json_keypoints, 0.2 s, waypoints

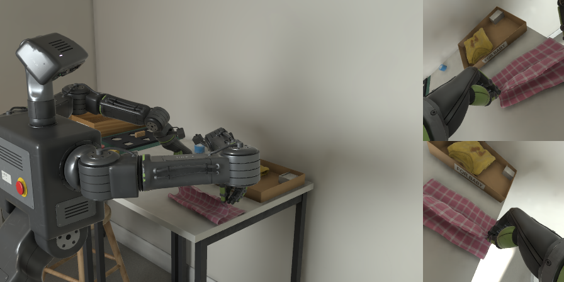R 539 -143 67, -16 7 -98, 99 -1 -17, 0, tips 14 37 125, 19 50 125, 3 48 125, -13 47 122, -28 49 109. L 535 69 76, -16 -4 -99, -99 5 15, 0, tips 14 -45 123, 24 -47 125, 3 -48 125, -12 -47 122, -27 -49 110. Base. Camera -580 -1181 753, 68 67 -31, 71 -71 2
{"right": {"points": [558.5, -151.3, 185.6, 528.9, -142.6, 69.2, 548.7, -142.7, 65.8], "thumb": [14.1, 36.6, 125.4], "index": [19.3, 49.8, 125.2], "middle": [3.1, 48.5, 125.4], "ring": [-12.9, 47.3, 121.7], "little": [-28.0, 49.2, 109.2]}, "left": {"points": [553.6, 73.8, 194.7, 524.9, 69.3, 77.8, 544.6, 68.3, 74.8], "thumb": [14.5, -45.1, 123.3], "index": [23.9, -47.2, 124.7], "middle": [3.3, -47.9, 125.5], "ring": [-12.3, -47.2, 121.7], "little": [-27.2, -48.6, 109.5]}, "base": [0.0, 0.0, 0.000]}

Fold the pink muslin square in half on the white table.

{"right": {"points": [559.5, -151.6, 183.4, 529.7, -142.9, 67.1, 549.5, -143.1, 63.7], "thumb": [17.8, 63.2, 114.5], "index": [19.2, 36.7, 120.1], "middle": [4.2, 43.0, 122.6], "ring": [-12.8, 48.0, 121.7], "little": [-27.9, 49.5, 109.2]}, "left": {"points": [554.6, 73.5, 191.6, 525.7, 69.0, 74.8, 545.4, 68.0, 71.7], "thumb": [17.8, -63.5, 115.0], "index": [19.6, -35.8, 119.5], "middle": [4.4, -41.7, 122.2], "ring": [-12.3, -47.9, 121.7], "little": [-27.5, -49.1, 109.5]}}
